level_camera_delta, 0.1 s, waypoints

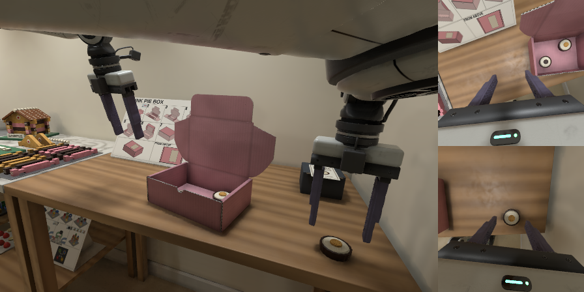R 242 238 364, 0 100 0, 86 0 -51, 80. L -257 119 605, 14 96 23, 86 0 -52, 80. Base. Camera 301, 1 24 97, 100 -4 0

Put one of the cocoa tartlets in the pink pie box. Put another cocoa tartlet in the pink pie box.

R500504500 L501501500499500500500 B500500500
